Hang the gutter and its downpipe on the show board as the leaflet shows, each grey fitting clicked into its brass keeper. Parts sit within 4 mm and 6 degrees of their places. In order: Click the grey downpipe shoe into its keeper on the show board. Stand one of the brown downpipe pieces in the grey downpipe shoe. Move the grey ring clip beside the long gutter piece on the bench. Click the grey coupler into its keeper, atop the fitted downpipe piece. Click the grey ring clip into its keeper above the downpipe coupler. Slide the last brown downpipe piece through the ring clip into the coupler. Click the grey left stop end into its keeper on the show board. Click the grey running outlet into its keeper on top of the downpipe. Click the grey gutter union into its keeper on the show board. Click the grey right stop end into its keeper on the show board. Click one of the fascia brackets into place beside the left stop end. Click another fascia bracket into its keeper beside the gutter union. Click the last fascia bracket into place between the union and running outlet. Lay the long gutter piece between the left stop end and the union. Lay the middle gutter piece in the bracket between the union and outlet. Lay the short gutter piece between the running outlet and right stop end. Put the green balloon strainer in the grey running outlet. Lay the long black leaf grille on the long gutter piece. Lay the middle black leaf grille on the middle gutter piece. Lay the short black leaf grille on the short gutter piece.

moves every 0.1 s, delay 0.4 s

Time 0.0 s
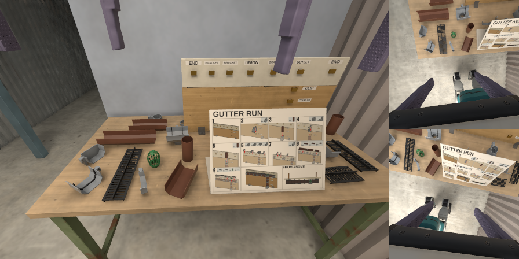C533 R548515309500600500599500511128e596483263 L456508308500600500599500512128e424476250

hold
R500498500 L500498500
R500493500e500493500 L500493500e500493500
R500487500e501486500 L500487500e499486500
R500482500e500481500 L500482500e499481500
R500477500e498479500 L500477500e502480501
R500475500e497478500 L500475500e504479500
R500476500e498479500 L500476500e505478498
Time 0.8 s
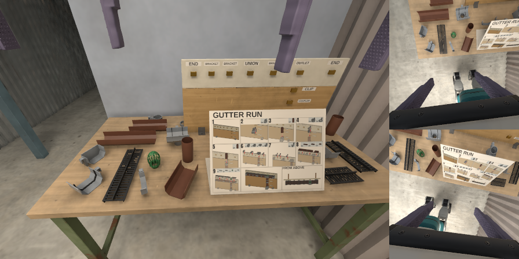C533 R548514309500600500599500511128e596483263 L456507308500600500599500512128e425476250

R500479500e499480500 L500479500e503478498
R500482500e501481500 L500481500e498481501
R500482500e501480500 L500482500e497481501
R500480500e501480500 L500481500e499480500
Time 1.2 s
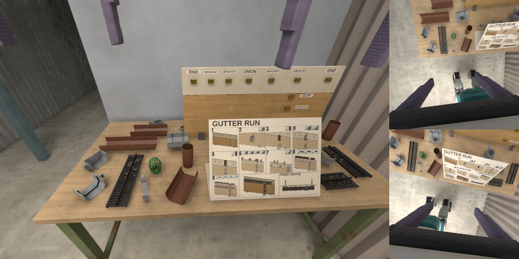C533 R548513309500600500599500511128e595483263 L456506308500600500599500512128e425477250

R500479500e500479500 L500478500e502479499
R500480500e500479500 L500479500e500479500
R500480500e500480500 L500480500e499480500
R500480500e501480500 L500481500e499481501
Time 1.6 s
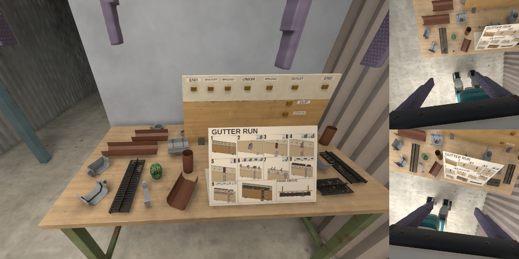C533 R548513309500600500599500511128e595483263 L456506308500600500599500512128e426477250

R500480500e500480500 L500480500e499480500
R500481500e501480500 L500481500e498481501
R500485500e503481500 L500485500e496481500
R500491500e503487500 L500491500e496485499
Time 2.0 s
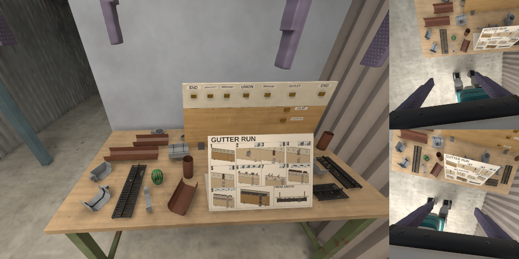C533 R548513309500600500599500511128e595483263 L456506308500600500599500512128e426477250

hold
hold
hold
hold
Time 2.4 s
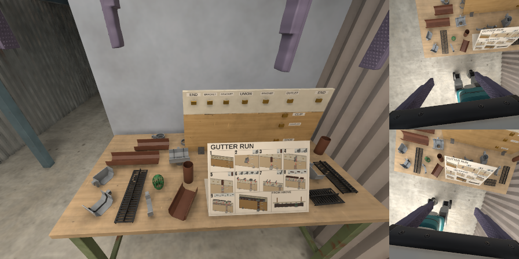C533 R548515309500600500599500511128e595483263 L456507308500600500599500512128e425477250

hold
B500500496
B500500488
B500500477
B500500466
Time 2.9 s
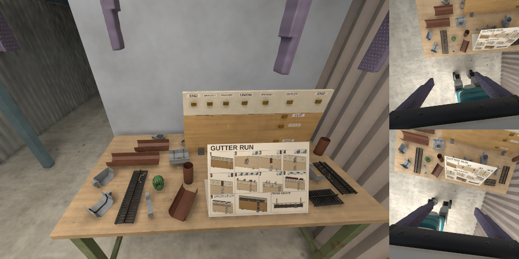C533 R548515309500600500599500511128e596483263 L456508308500600500599500512128e424476250

L501499500 B500500456
R501500500 B500500448
L501500500 B500500440
R501499499 B500500433
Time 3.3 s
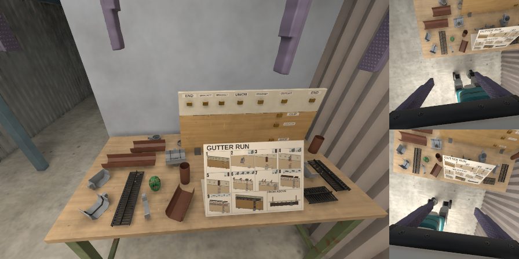C533 R548515309500600500599500511128e596483263 L456508308500600500599500512128e424476250

R501499499 L501500500 B500500428
B500500425
B500500424
R500500500 B500500423
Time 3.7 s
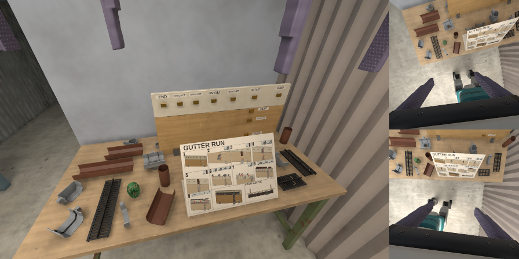C533 R548515309500600500599500511128e597483260 L456508308500600500599500512128e426476252

L500500500 B500500424
B500500427
B500500431
B500500437
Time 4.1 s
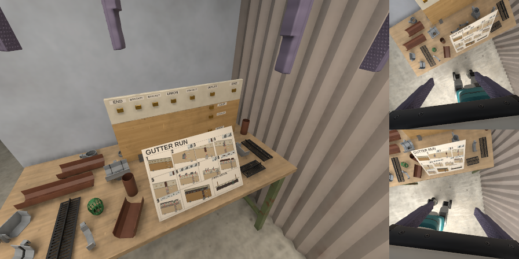C533 R548515309500600500599500511128e596483263 L456508308500600500599500512128e425476250

B500500444
B500500453
B500500462
R499500500 L499500500 B500500472
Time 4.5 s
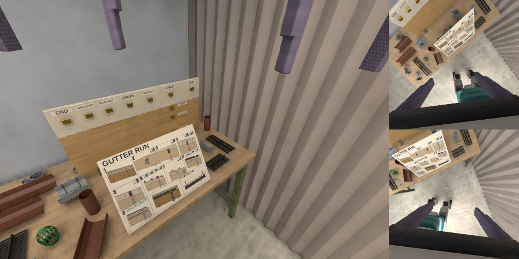C533 R548515309500600500599500511128e596483263 L456508309500600500599500512128e425476250

B500500482
R498500501 L498500500
B507500499
B519500501
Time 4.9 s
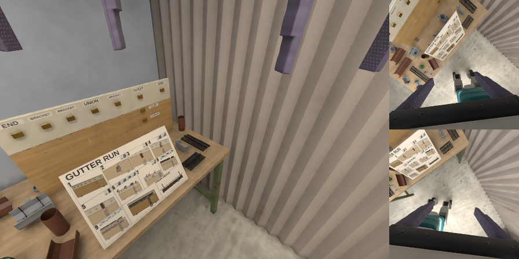C533 R548515309500600500599500511128e596483263 L456508309500600500599500512128e425476250

B533500500
B545500500
L500501503 B553500500
B558500500
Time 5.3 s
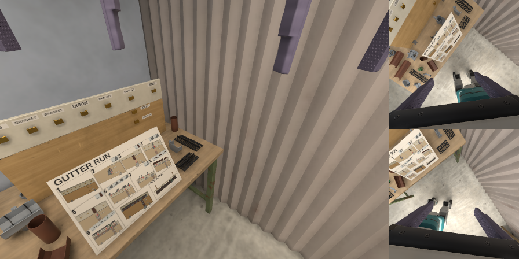C533 R548515309500600500599500511128e596483264 L456508309500600500599500512128e424476251

R500500500 B561500500
B560500500
B555500500
B548500500
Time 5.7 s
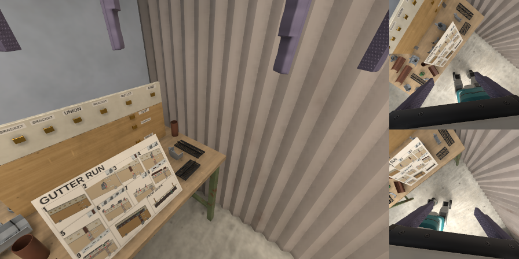C533 R548515309500600500599500511128e595483266 L456508309500600500599500512128e424476253

B538500500
B526500500
B513500500
B504500504
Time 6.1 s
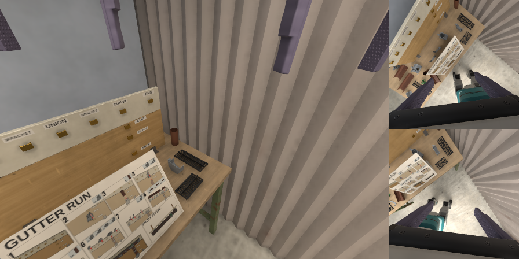C533 R548515309500600500599500511128e596483262 L456508308500600500599500512128e424476250

B503500512
B506500523
B511500535
L498501502 B515501545
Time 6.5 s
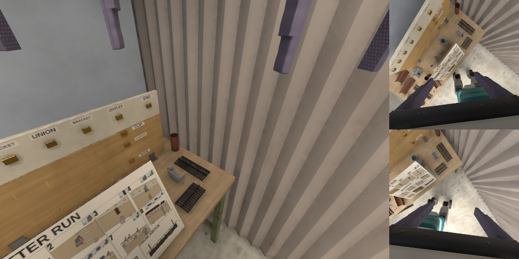C533 R548515309500600500599500511128e596483263 L456508308500600500599500512128e424476250

B518501554
R498500500 B520501562
B522501568
L499500500 B523502572
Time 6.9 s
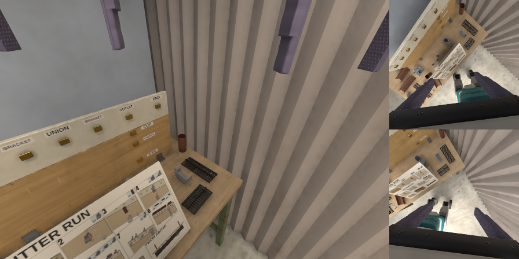C533 R548515309500600500599500511128e596483263 L456508308500600500599500512128e424476250

B524502575
L499500499 B524502577
B523501576
R500500500 B522501572
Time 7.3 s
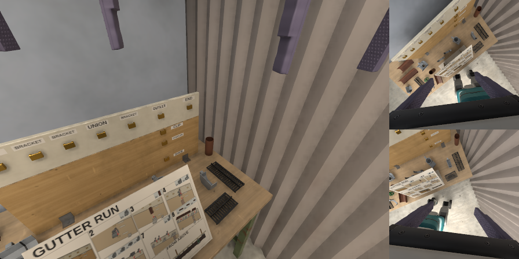C533 R548515309500600500599500511128e595483263 L455508308500600500599500512128e424476250

B521501568
B520502562
L500500500 B517501554
B514501545
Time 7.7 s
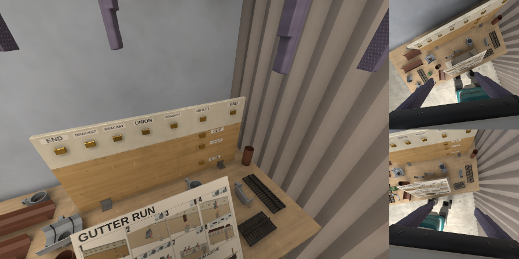C533 R548515309500600500599500511128e596483263 L455508308500600500599500512128e424476250

B511500535
B508500524
R502500499 L501500500 B504500513
L502500500
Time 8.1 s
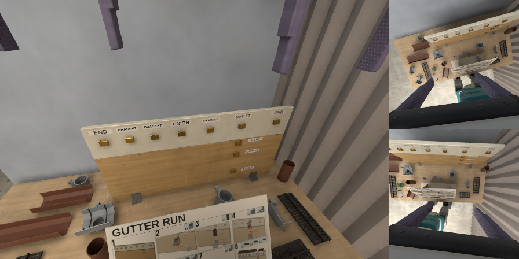C533 R548515309500600500599500511128e596483263 L455508308500600500599500512128e424476250

hold
hold
hold
hold
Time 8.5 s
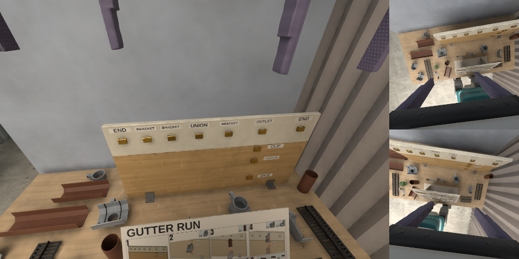C533 R548515309500600500599500511128e596483263 L455508308500600500599500512128e424476250

hold
R502500500
R505500501501501500500
R509500502502502500500
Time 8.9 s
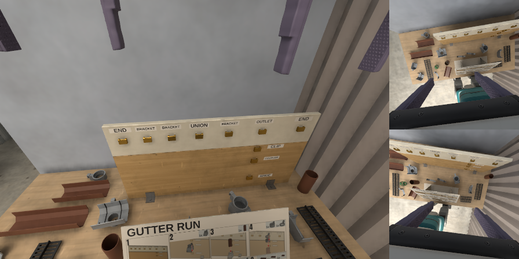C533 R548515309500600500599500511128e596483263 L456508308500600500599500512128e424476250

R512500503503503500500e506499491
R515499503503504500500e507498488
R518499503503504500500e510499487
R522500504504504500500e512501486
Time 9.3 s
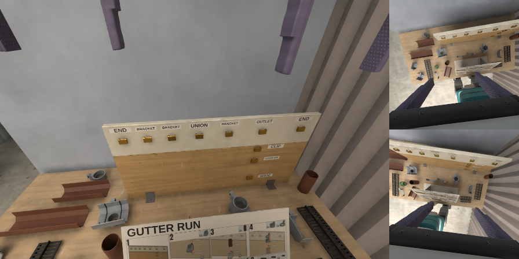C533 R549515309500600500599500511128e597483262 L456508308500600500599500512128e424476250

R526502504505505500500e514503484
R529502504505506500500e515503482
R532503504505506501500e516504480
R534505502505506501500e518507479
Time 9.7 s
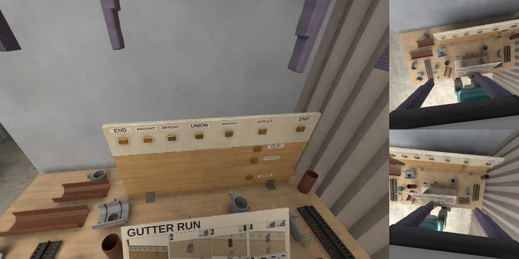C533 R555515310500600505600500505128e600483258 L456508308500600500599500512128e424476250

R536507502505506502500e519509478
R537509501505506502500e520511477
R538513500505506502500e520514477
R537517500505505503500e521517477
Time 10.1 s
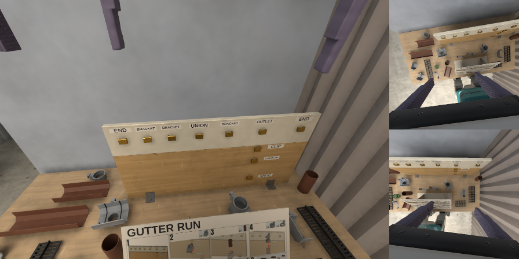C533 R568516312500599513600501497128e607484250 L456508308500600500599500512128e424476250

R535520499504504504500e521519478
R533524499504503504500e520522480
R529529499503502504500e519525481
R524531498503501505500e518527484
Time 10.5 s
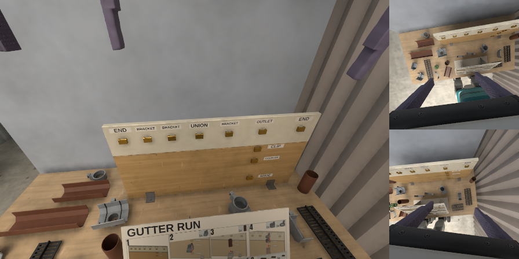C533 R584520313498598520599505488128e616489240 L456508308500600500599500512128e424476250

R519531497502502505500e517528485
R513530495501503506500e515528488
R507529493500504506500e512527490
R502527493499504506500
